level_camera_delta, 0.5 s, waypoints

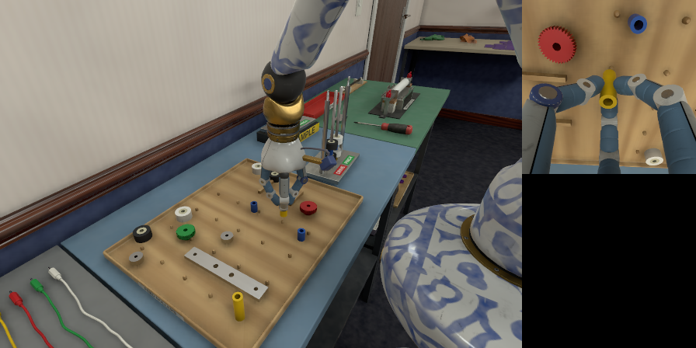R 34 377 503, 0 100 0, -88 0 -48, 10, tips 0 -14 146, 11 7 146, -10 6 146. Base. Camera 1220, -2 52 85, 100 4 0

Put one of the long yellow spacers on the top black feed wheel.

R529400547500503500490t500508496i491494495m509494495 B500500500
